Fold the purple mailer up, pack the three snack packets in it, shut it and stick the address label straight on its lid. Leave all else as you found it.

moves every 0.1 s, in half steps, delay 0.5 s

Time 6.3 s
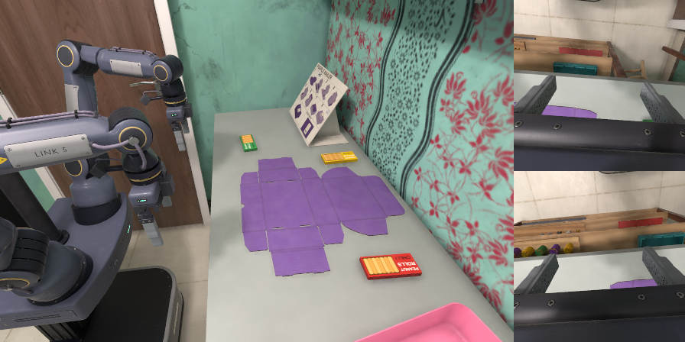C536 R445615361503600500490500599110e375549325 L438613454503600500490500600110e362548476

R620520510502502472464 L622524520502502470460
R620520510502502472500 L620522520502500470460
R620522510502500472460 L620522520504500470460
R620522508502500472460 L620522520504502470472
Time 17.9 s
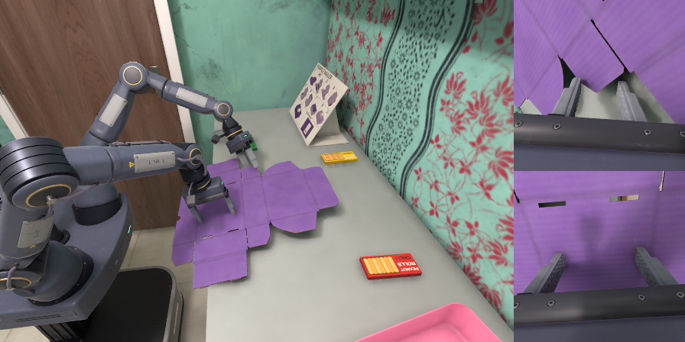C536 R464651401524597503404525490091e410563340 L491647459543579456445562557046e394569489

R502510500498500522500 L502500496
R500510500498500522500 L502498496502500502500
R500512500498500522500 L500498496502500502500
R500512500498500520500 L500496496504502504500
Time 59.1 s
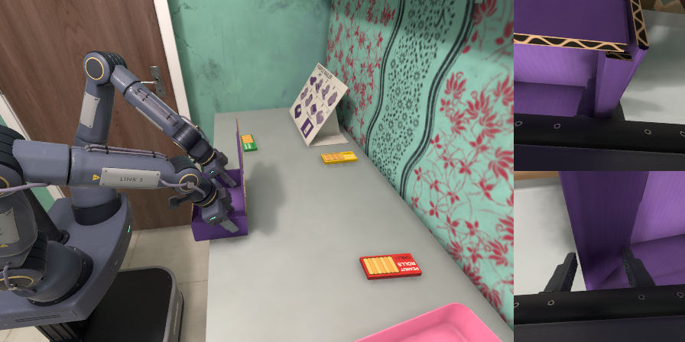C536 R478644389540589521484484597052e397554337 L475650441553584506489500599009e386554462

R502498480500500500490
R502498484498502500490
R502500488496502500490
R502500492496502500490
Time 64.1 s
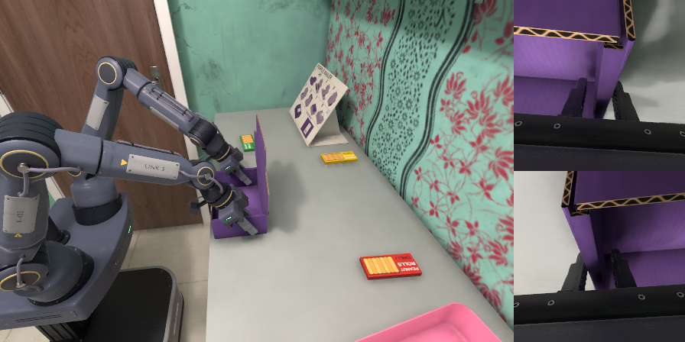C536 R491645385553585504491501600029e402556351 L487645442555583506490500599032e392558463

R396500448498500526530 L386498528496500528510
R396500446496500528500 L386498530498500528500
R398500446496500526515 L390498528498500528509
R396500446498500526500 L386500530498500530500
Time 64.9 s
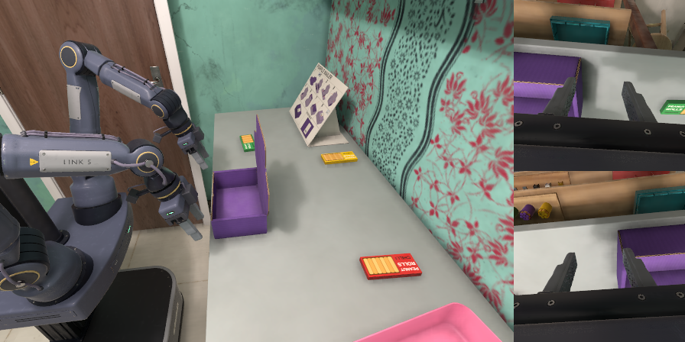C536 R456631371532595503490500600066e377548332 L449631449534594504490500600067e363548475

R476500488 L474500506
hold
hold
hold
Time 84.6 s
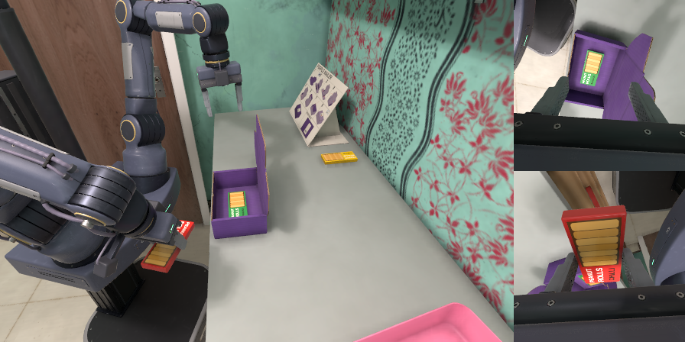C536 R448619351510592539403500525057e376524329 L476580438505600496595496531078e409523486

L588560556494458488500
L590566548494458488500
L592570540492458490500
L592570536492460490500
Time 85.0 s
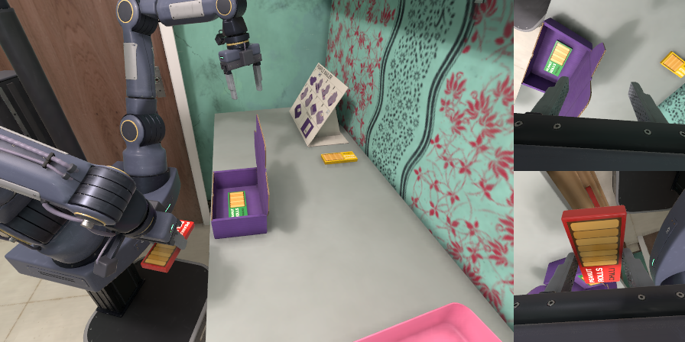C536 R448619351510592539403500525057e376524329 L496576456514599493578493562078e414523484

L596570530494460488500
L600570524494460488500
L600568520492460488500
L600568516492460488500
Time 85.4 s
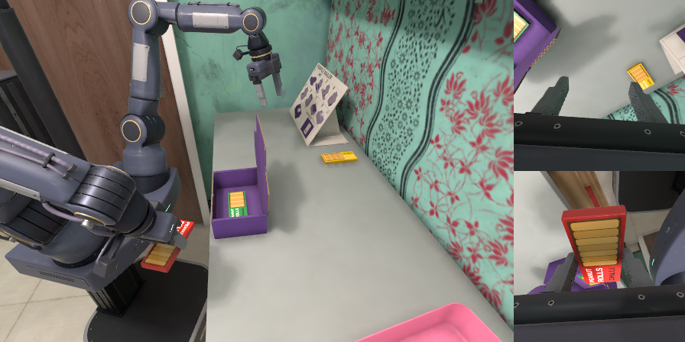C536 R448619351510592539403500525057e376524329 L513587466523597494558492581078e422524482

L600568514494462490500
L598572510494464490500
L586578508494466490500
L570578504494472492500
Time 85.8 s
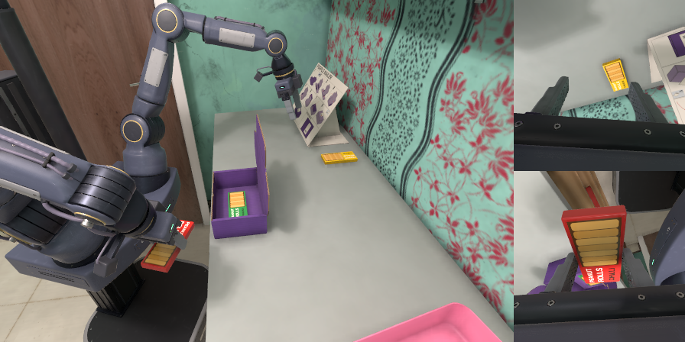C536 R448619351510592539403500525057e376524329 L536604474532595497527494596078e444531477

L540550500
L514520498500496496500
hold
L496498498500500500500
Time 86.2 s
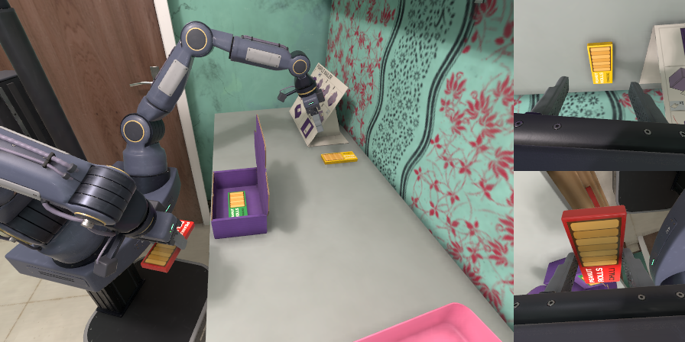C536 R448619351510592539403500525057e376524329 L555617476537593502502497600078e458541474

hold
hold
L498500498
hold
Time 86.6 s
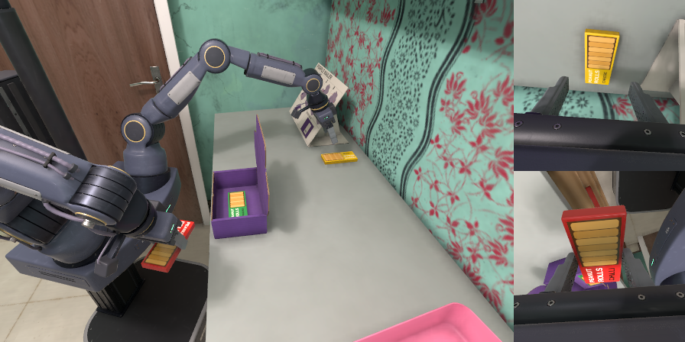C536 R448619351510592539403500525057e376523329 L565628477540591504489500599078e467550471

hold
L496498498
hold
L498498500
hold
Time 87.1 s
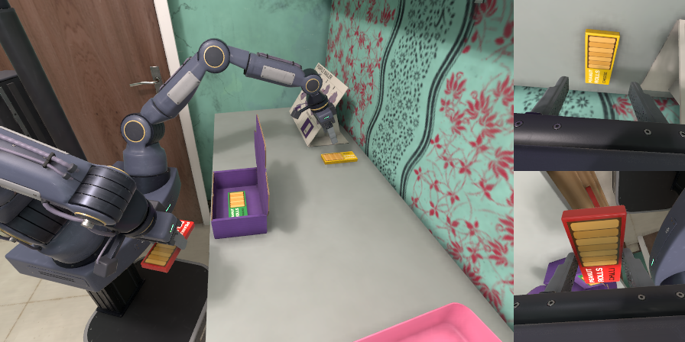C536 R448619351510592539403500525057e376524329 L565628477540591504489500599078e467550471

hold
L520542504
L542584508500500498500
L546598508
L538580506
L528560504
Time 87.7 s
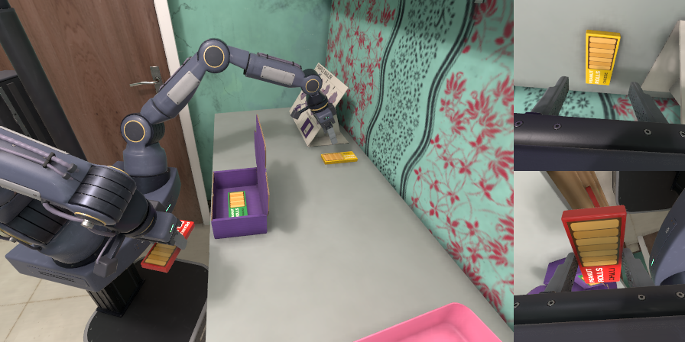C536 R448619351510592539403500525057e376524329 L565628477540591504489500599078e467550471

L518540502500500498460
L508520500500500498460
L500506500500500500460
hold
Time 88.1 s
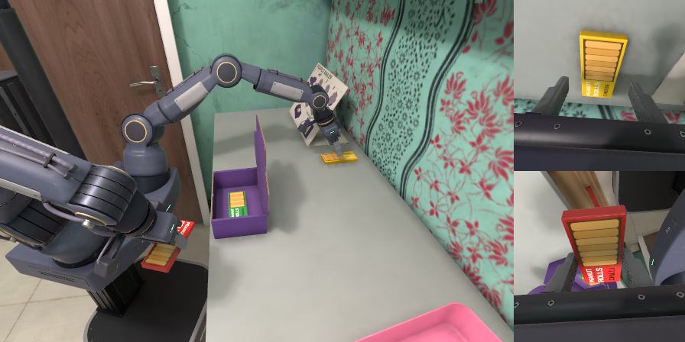C536 R448619351510592539403500525057e376524329 L573644478540591504489500599078e474561471

L498498500
L498498498500500500460
L498498500500500500490
L498498500500500500490
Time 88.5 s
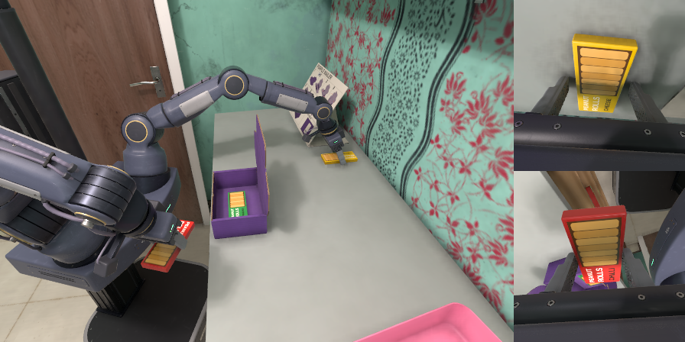C536 R448619351510592539403500525057e376523329 L577652478541591504489500599078e479571471

L498498500500500500490
hold
hold
hold
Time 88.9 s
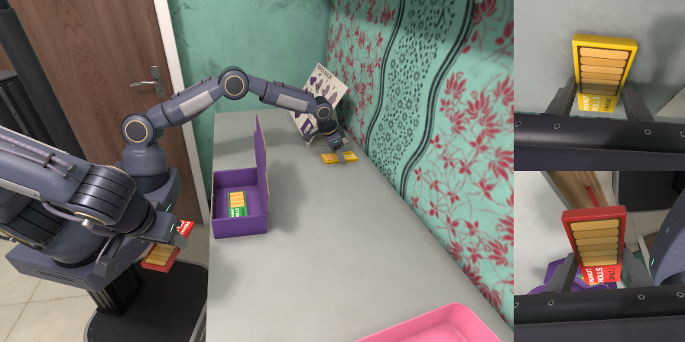C536 R448619351510592539403500525057e376523329 L576652478541591504489500599057e479571471

hold
hold
hold
L498496500
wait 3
L482460500
L464422498
L450404498500504498500
L440408500500508500500
L428416510500516502500
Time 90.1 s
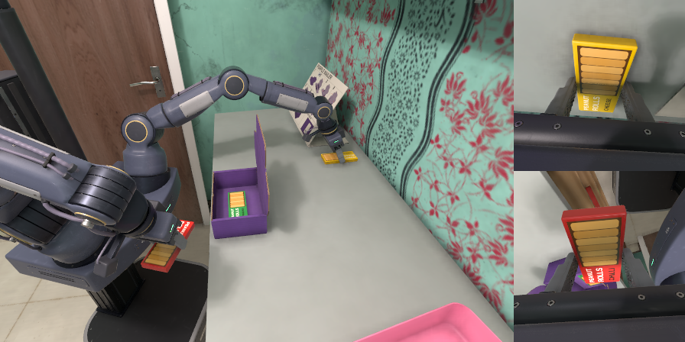C536 R448619351510592539403500525057e376524329 L576652478540591504489500599057e479571471

L416426518500524502500
L402440526500534502500
L392448530500542502500
L386450530500546500500
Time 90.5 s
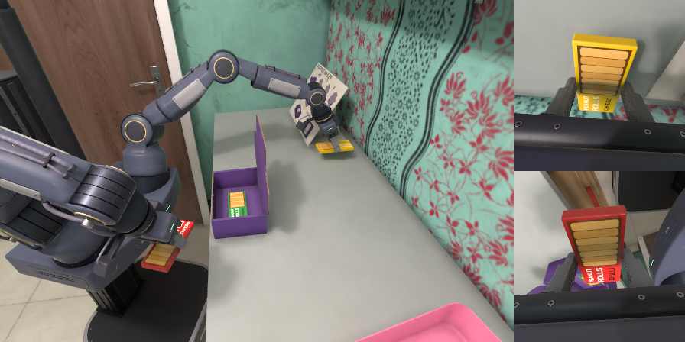C536 R448619351510592539403500525057e376523329 L569636478542591504491500600057e472558471

L388450524500546500500
L388450516500548502500
L390450508500550502500
L388444500500552502500
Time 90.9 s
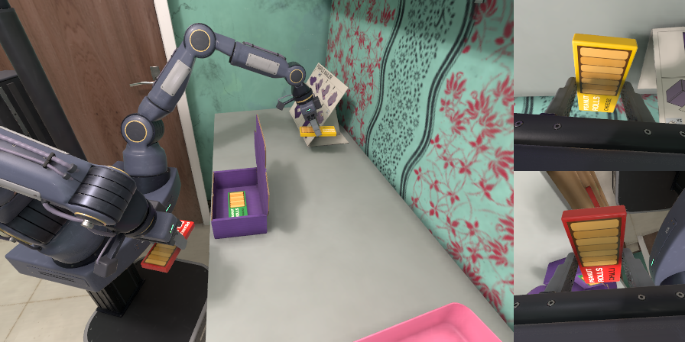C536 R448619351510592539403500525057e376524329 L550622482541591496511500599057e456541479

L388442488500554502500
L396444472500556502500
L402442460500556502500
L408442446500554502500
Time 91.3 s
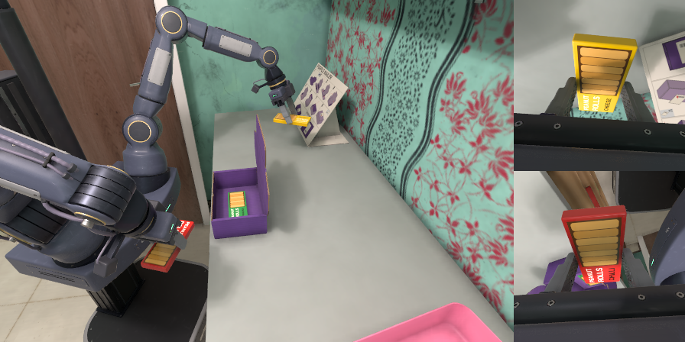C536 R448619351510592539403500525057e376524329 L527611487537591482544499590057e435531489

L416444434500554500500
L422448422498554500500
L430458416498552502500
L442486414500548502500
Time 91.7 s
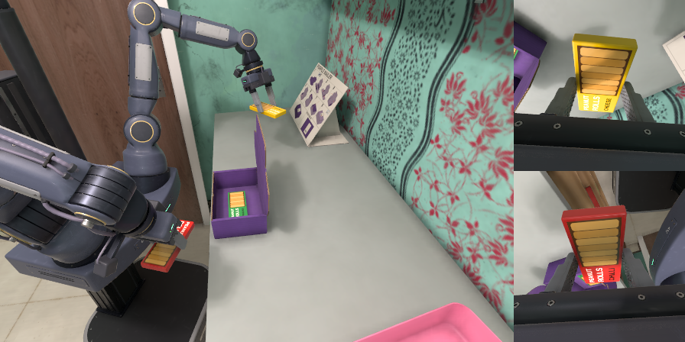C536 R448619351510592539403500525057e376524329 L504599483527591470576499565057e416524488

L448514412500544502500
L456544418498538502500
L462568420498536500500
L464584422500534500500
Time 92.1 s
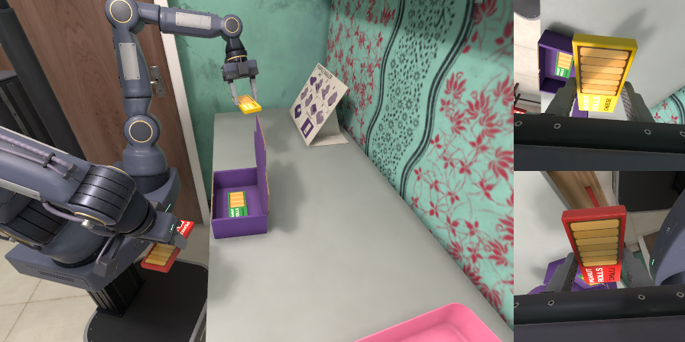C536 R448619351510592539403500525057e376524329 L487588469514591462595499532057e403522484

L468588430500530500500
L472594436500526498500
L476592442500524498500
L484558464
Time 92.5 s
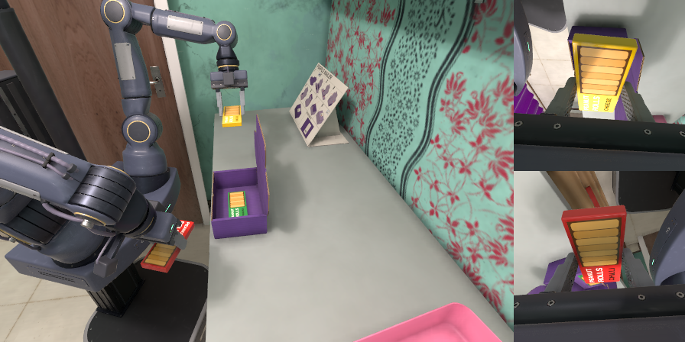C536 R448619351510592539403500525057e376524329 L477594451501591459600500501057e400522485

L494516490500504500500
hold
hold
hold
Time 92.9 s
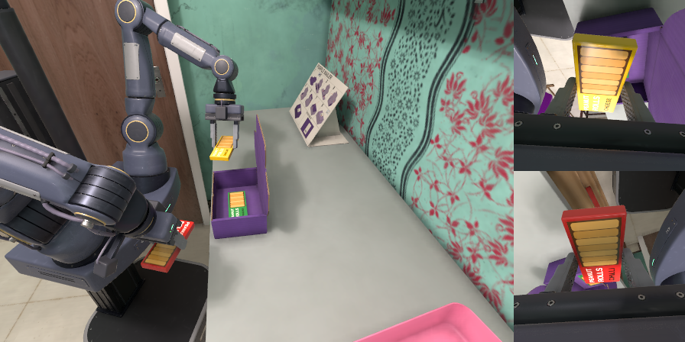C536 R448619351510592539403500525057e376524329 L470614436492592461598500479057e410523486

hold
L498500500
L500500502
hold
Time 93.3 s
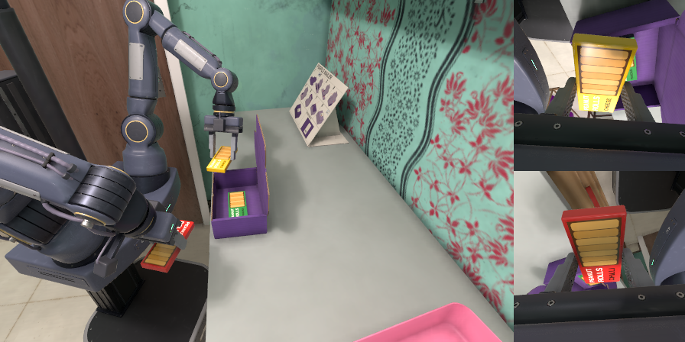C536 R448619351510592539403500525057e376524329 L469619433490592461597500475057e415524486

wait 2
B498499504
L498500500 B491494516
B483488533
B475483549
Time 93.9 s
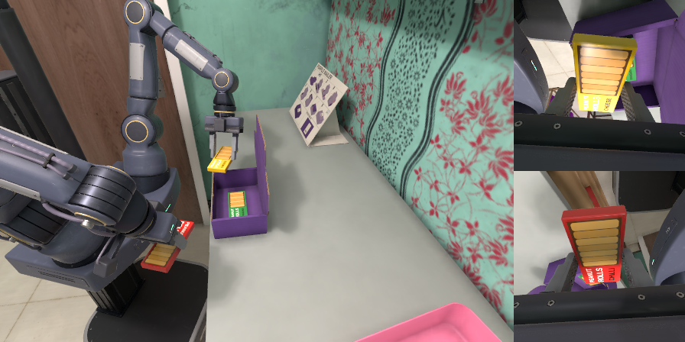C536 R448619351510592539403500525057e376524329 L469619433490592461597500475057e416524486

B469478560
B467476565
B466476566
B469478561
B474481552
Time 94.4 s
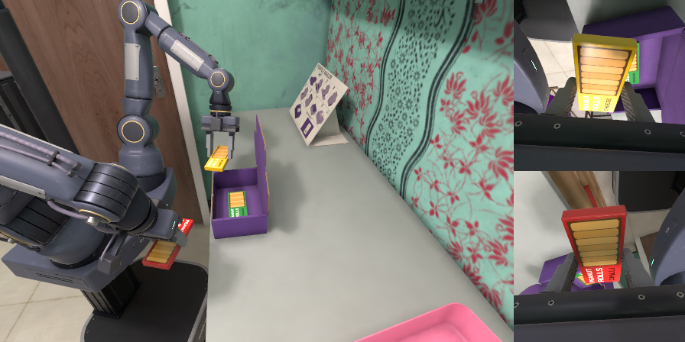C536 R447619353508592539402500520057e376524328 L464619436492591460598500480057e408524486

B480486539
B488492522
hold
hold
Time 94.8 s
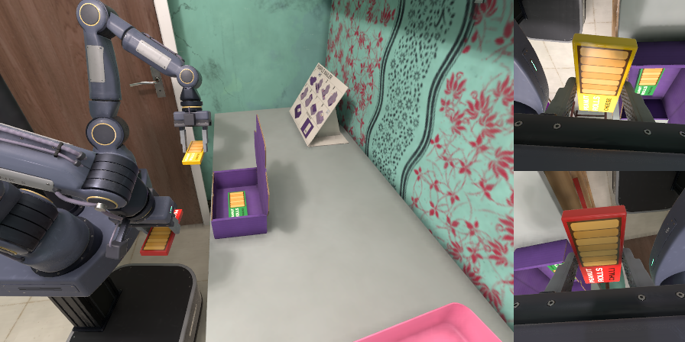C536 R440619362500592540400500499057e376524322 L440619447501591460600500501057e371524484

hold
hold
hold
L540502472
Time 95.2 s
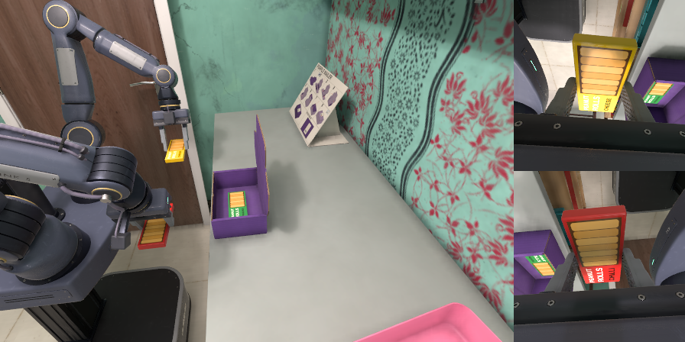C536 R437619365496592540401500489057e377524320 L428619449505592460599499511057e360524481

L584506444
L602510432
L602508432
L602506432
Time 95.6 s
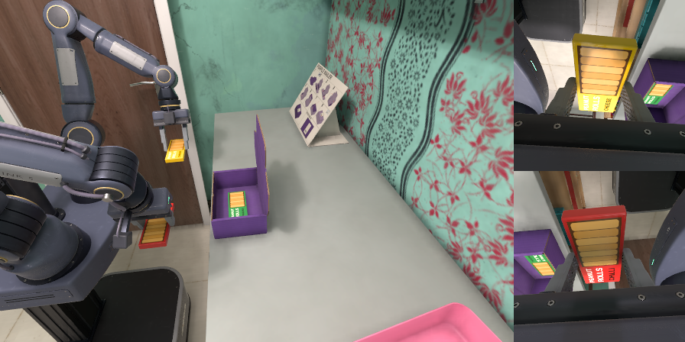C536 R437619365496592540401500489057e377524320 L428619450504592460599500511057e359524481

L600508432
L600514430
L594522430498500498500
L574540436
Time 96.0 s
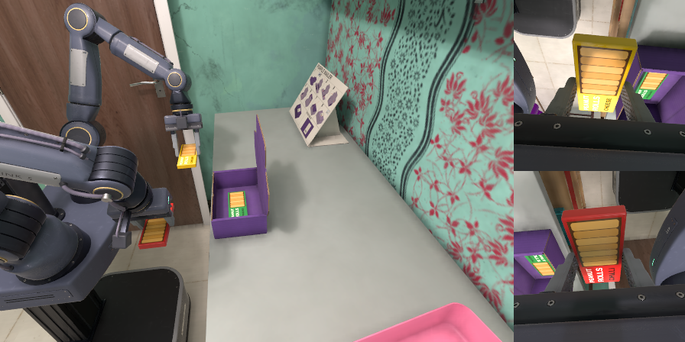C536 R437619365496592540401500489057e377524320 L442620440504592460599501510057e375527483

L560560442
L538574458
L522580476
L510570492
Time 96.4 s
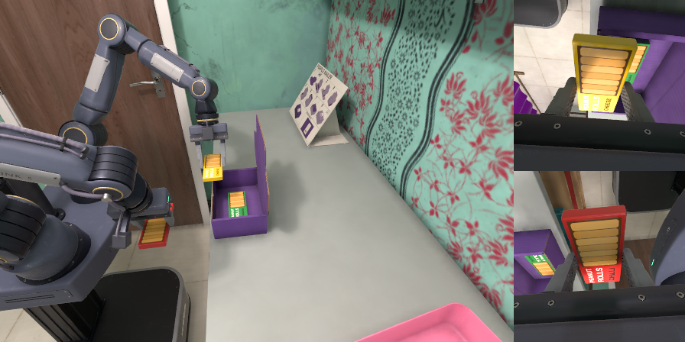C536 R437619365496592540401500489057e377524320 L466624424503592460599501510057e403537477

L504556498500500500517
L500530500
hold
L498500502
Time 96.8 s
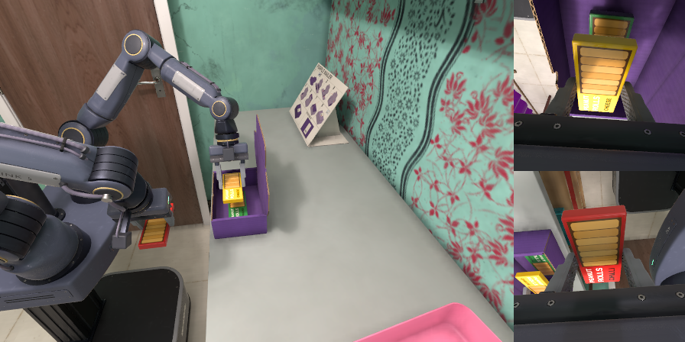C536 R437619365496592540401500489057e377524320 L477635413504591460599501510057e414545471

hold
hold
L498498500
hold
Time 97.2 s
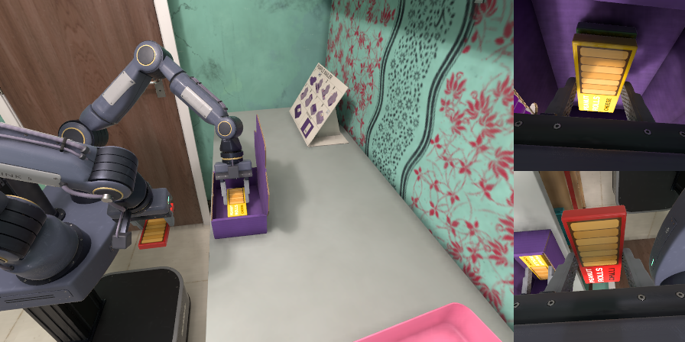C536 R437619365496592540401500489057e377523320 L479647412504591460599500510057e420551470

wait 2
L496456504
L492416510
L480404518
L468420530
L454432544502500500500
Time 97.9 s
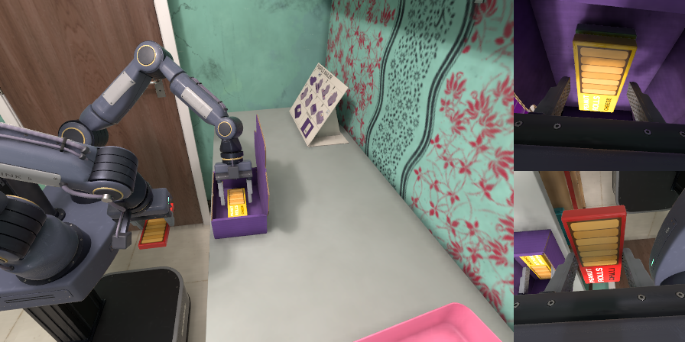C536 R437619365496592540401500489057e377524320 L479647412504591460599500510074e420551470

L438442556504500500504
L424458562510500502500
L418472562516500502500
L408484562522500504500
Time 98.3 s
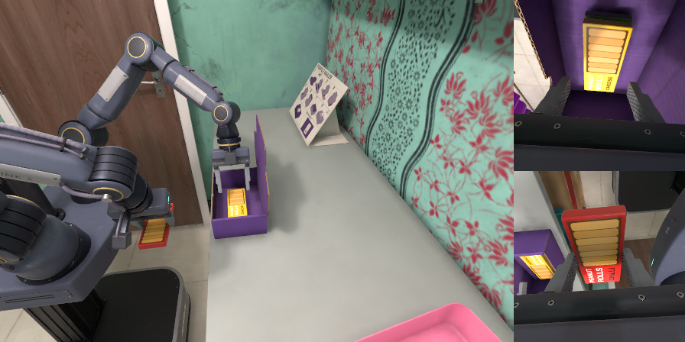C536 R437619365496591540401500489057e377524320 L476632415504591460599500510074e411542473

R504500506 L404492560526500504500
R532502534 L400494560530500504500
R562506566 L402496560532500504500
R580508584 L402498562532500504500
